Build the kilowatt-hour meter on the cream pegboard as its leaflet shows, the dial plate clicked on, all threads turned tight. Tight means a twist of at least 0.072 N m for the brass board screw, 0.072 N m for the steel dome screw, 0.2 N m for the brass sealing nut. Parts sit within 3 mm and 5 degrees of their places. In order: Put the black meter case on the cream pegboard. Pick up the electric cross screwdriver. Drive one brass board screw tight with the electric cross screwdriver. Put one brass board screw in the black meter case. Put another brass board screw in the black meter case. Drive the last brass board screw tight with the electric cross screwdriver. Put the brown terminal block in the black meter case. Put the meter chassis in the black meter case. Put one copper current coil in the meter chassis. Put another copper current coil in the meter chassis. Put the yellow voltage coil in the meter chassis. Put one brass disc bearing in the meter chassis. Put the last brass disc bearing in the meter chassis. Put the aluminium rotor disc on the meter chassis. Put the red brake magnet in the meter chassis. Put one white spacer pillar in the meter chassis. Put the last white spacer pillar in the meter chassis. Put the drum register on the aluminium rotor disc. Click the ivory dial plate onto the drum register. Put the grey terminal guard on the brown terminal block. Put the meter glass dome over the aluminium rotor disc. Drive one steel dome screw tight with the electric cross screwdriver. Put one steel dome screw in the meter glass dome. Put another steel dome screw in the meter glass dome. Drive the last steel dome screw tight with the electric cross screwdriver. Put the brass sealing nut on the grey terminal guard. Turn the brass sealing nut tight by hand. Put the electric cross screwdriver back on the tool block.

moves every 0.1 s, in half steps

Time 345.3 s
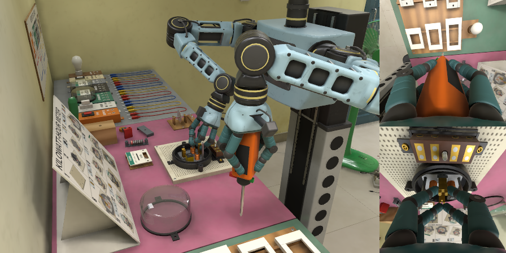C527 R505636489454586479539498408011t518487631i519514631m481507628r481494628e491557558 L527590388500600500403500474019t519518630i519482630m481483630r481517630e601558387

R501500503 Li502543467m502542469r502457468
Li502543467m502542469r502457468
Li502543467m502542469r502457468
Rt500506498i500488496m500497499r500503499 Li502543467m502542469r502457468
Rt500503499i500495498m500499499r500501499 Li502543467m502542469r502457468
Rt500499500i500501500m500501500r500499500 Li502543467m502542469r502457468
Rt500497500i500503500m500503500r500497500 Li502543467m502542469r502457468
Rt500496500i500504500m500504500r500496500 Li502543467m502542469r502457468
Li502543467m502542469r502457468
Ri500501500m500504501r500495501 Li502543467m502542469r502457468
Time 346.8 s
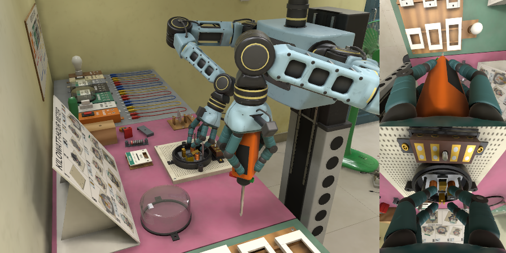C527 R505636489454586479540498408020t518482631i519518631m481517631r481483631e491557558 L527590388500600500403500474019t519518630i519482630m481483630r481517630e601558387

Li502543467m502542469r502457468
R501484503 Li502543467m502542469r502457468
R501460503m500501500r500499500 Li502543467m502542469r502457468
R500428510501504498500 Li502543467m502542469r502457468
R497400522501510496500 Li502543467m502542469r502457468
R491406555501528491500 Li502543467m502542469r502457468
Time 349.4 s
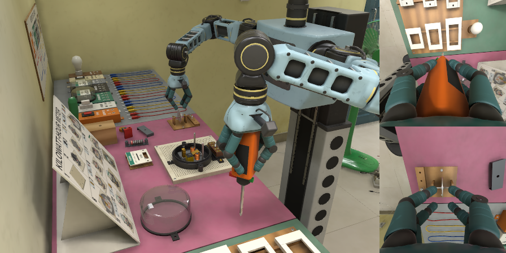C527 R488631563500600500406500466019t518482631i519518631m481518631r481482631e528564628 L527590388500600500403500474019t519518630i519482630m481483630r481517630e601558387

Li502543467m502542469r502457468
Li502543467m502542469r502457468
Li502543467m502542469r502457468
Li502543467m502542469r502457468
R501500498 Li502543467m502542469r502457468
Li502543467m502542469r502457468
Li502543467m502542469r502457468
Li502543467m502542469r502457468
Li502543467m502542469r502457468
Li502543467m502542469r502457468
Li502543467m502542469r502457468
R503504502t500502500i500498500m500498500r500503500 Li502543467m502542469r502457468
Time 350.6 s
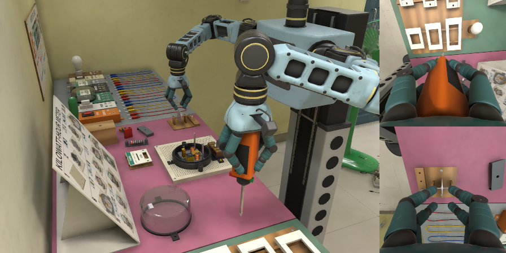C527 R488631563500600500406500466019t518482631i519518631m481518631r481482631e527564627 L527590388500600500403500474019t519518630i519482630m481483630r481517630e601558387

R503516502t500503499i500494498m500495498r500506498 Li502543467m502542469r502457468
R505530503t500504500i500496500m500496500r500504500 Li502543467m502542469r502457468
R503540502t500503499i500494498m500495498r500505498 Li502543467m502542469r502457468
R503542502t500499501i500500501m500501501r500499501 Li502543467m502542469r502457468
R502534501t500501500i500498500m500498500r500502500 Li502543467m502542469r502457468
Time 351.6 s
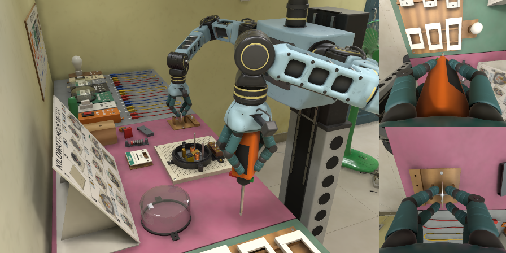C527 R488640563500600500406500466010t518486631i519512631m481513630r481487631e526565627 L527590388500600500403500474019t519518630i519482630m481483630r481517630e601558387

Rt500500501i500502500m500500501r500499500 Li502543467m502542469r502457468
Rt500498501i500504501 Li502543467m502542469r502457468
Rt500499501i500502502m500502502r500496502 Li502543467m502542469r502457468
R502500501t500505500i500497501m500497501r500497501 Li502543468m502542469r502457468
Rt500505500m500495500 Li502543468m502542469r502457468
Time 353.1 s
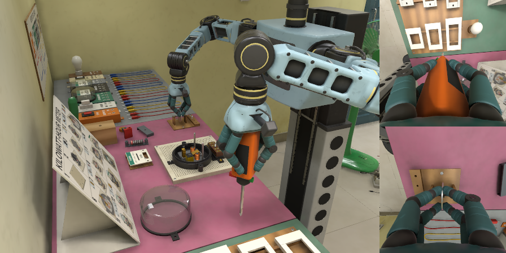C527 R489639563500600500406500466000t518493630i519506630m481505630r481492629e526565627 L527590388500600500403500474019t519518630i519482630m481483630r481517630e601558387

R505436479 Li502543467m502542469r502457468
R509424445 Li502543467m502542469r502457468
R515428408e428470453 Li502543467m502542469r502457468
R519438377e401458432 Li502543468m502542469r502457468
R524450361e388452405 Li502543468m502542469r502457468
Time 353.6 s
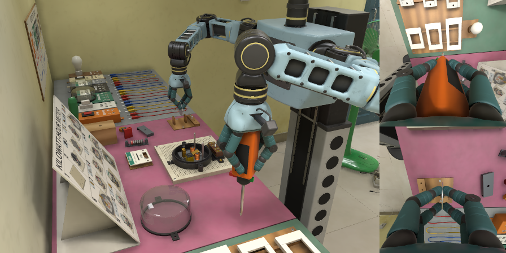C527 R490627552500600500406500466000t518493630i519506630m481505630r481492629e518561622 L527590388500600500403500474019t519518630i519482630m481483630r481517630e601557387

R525458352 Li502543467m502542469r502457468
R527464348 Li502543467m502542469r502457468
R527466346 Li502543467m502542469r502457468
R529470345e422466353 Li502543468m502542469r502457468
R528472344e437470349 Li502543468m502542469r502457468
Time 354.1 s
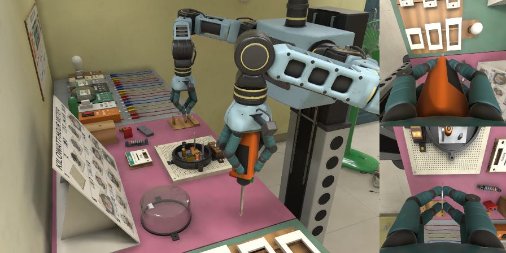C527 R494620525500600502406500466000t518493630i519506630m481505630r481492629e498553597 L527590388500600500403500474019t519518630i519482630m481483630r481517630e601557387

R528480344e452476345 Li502543467m502542469r502457468
R528492344 Li502543467m502542469r502457468
R525516359 Li502543468m502542469r502457468
R522540381 Li502543468m502542469r502457468
R517558417 Li502543468m502542469r502457468
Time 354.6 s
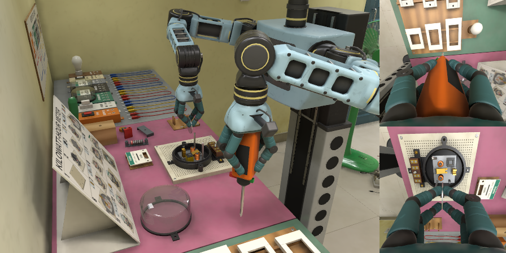C527 R499619494500600502406501466000t518493630i519506630m481505630r481492629e491551568 L527590387500600500403500474019t519518630i519482630m481483630r481517630e601558387

R509564452 Li502543467m502542469r502457468
R505550479m500489494r500511495 Li502543467m502542469r502457468
R501530496 Li502543468m502542469r502457468
R502514501 Li502543468m502542469r502457468
Li502543468m502542469r502457468
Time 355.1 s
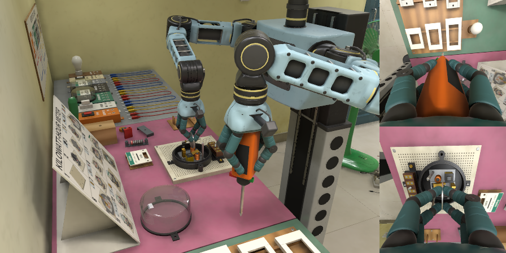C527 R501628487500600501406501466000t518493630i519506630m481505630r481492629e491555561 L527590388500600500403500474019t519518630i519482630m481483630r481517630e601558387

Li502543467m502542469r502457468
Li502543467m502542469r502457468
Li502543468m502542469r502457468
Li502543468m502542469r502457468
Li502543468m502542469r502457468
R502498504 Li502543467m502542469r502457468
Li502543467m502542469r502457468
Li502543468m502542469r502457468
Li502543468m502542469r502457468
Li502543468m502542469r502457468
Li502543467m502542469r502457468
Li502543467m502542469r502457468
R502492504 Li502543468m502542469r502457468
R500470507 Li502543468m502542469r502457468
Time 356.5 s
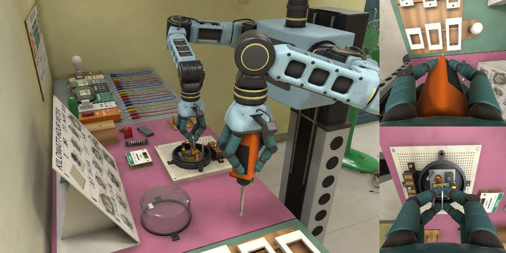C527 R501628487500600500406500466000t518493630i519506630m481505630r481492629e491555561 L527590388500600500403500474019t519518630i519482630m481483630r481517630e601558387

R498448520 Li502543468m502542469r502457468
R492436558 Li502543467m502542469r502457468
R486440597 Li502543467m502542469r502457468
R480462637e517482636 Li502543468m502542469r502457468
R476488661501498498500e531496655 Li502543468m502542469r502457468
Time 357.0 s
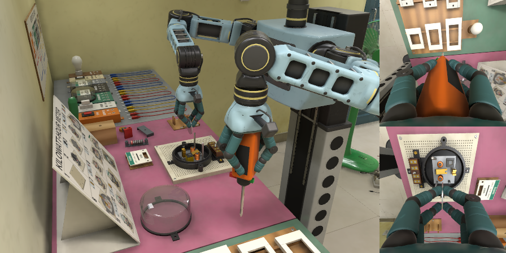C527 R499619496500600500406500466000t518493630i519506630m481505630r481492629e492551575 L527590387500600500403500474019t519518630i519482630m481483630r481517630e601558387

R475512673e547510664 Li502543468m502542469r502457468
R476526675502498497500 Li502543467m502542469r502457468
R477534674 Li502543467m502542469r502457468
R477538674m500490495r500511494 Li502543468m502542469r502457468
R478542675 Li502543468m502542469r502457468
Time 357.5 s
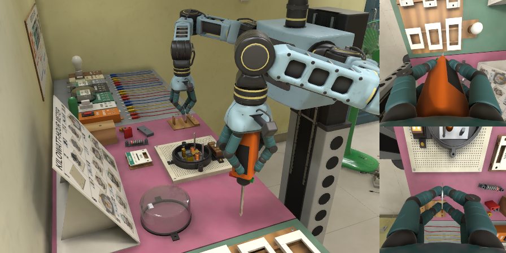C527 R493621528501600499406500465000t518493630i519506630m481505630r481492629e504556607 L527590388500600500403500474019t519518630i519482630m481483630r481517630e601558387

R479546670 Li502543468m502542469r502457468
R481552657504500498500 Li502543467m502542469r502457468
R484558632 Li502543467m502542469r502457468
R488562594 Li502543468m502542469r502457468
R493556559 Li502543468m502542469r502457468
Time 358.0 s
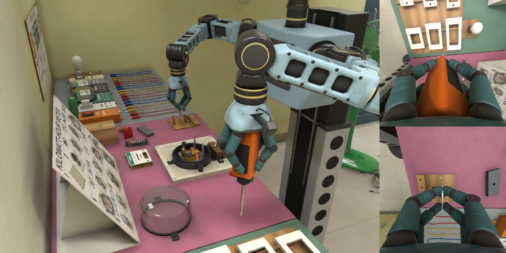C527 R489631558502600500406502465000t518493630i519506630m481506630r481492629e524563626 L528590388500600500403500474019t519518630i519482630m481483630r481517630e601558387

R498540530 Li502543468m502542469r502457468
Li502543467m502542469r502457468
Li502543467m502542469r502457468
Li502543468m502542469r502457468
Li502543468m502542469r502457468
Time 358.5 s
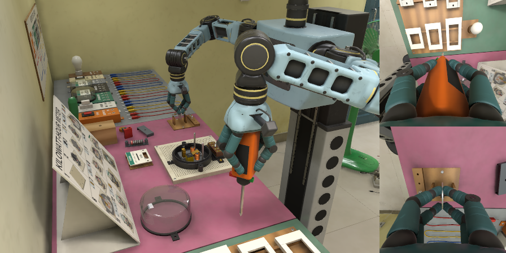C527 R488637563502600501406502465000t518493630i519506630m481506630r481492629e526564627 L527590388500600500403500474019t519518630i519482630m481483630r481517630e601558387

Li502543468m502542469r502457468
R502500501 Li502543468m502542469r502457468
Li502543468m502542469r502457468
R503500499 Li502543468m502542469r502457468
R501500498 Li502543468m502542469r502457468
Li502543468m502542469r502457468
Li502543468m502542469r502457468
Li502543468m502542469r502457468
Li502543468m502542469r502457468
Li502543468m502542469r502457468
Li502543468m502542469r502457468
R503502502 Li502543467m502542469r502457468
R503508502499500502500 Li502543467m502542469r502457468
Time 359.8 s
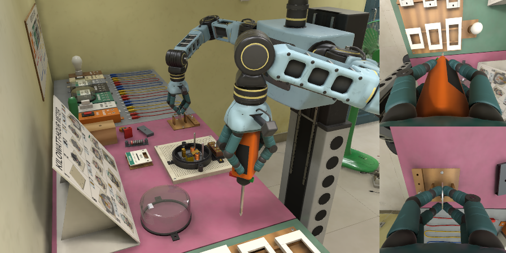C527 R488637563502600501406502465000t518493630i519506630m481506630r481492629e525564626 L527590388500600500403500474019t519518630i519482630m481483630r481517630e601558387

R505512503 Li502543468m502542469r502457468
R503512502 Li502543468m502542469r502457468
R502512504499502502500 Li502543468m502542469r502457468
R501510503 Li502543468m502542469r502457468
R502508501 Li502543468m502542469r502457468
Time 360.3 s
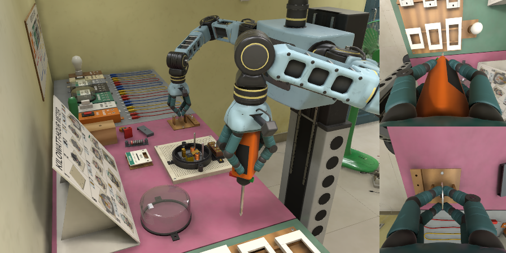C527 R488639563501600501406501465000t518493630i519506630m481506630r481493629e525565626 L527590388500600500403500474019t519518630i519482630m481483630r481517630e601558387

R502508501 Li502543468m502542469r502457468
R502500501 Li502543468m502542469r502457468
Li502543468m502542469r502457468
Ri500486493m500489495r500509496 Li502543468m502542469r502457468
Li502543468m502542469r502457468
Li502543468m502542469r502457468
Li502543468m502542469r502457468
Li502543468m502542469r502457468
Li502543468m502542469r502457468
R501498503 Li502543468m502542469r502457468
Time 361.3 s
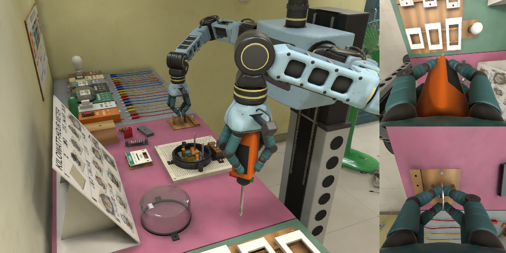C527 R488640563501600501406501465000t518493630i519506630m481506630r481493628e525565626 L527590388500600500403500474019t519518630i519482630m481483630r481517630e601558387

Li502543468m502542469r502457468
R499500502 Li502543468m502542469r502457468
Li502543468m502542469r502457468
R499502502 Li502543468m502542469r502457468
R502504501 Li502543467m502542469r502457468
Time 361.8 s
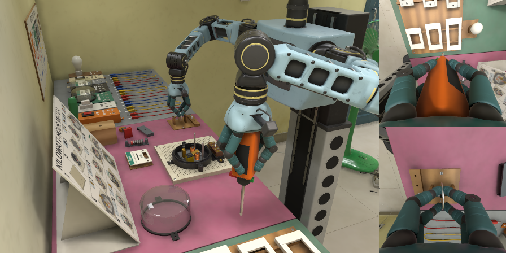C527 R488640563501600500406501465000t518493630i519506630m481506630r481493629e525565626 L527590388500600500403500474019t519518630i519482630m481483630r481517630e601558387

R503506502 Li502543467m502542469r502457468
Li502543468m502542469r502457468
R501500503 Li502543468m502542469r502457468
Li502543468m502542469r502457468
Li502543468m502542469r502457468
Li502543468m502542469r502457468
Li502543468m502542469r502457468
Li502543468m502542469r502457468
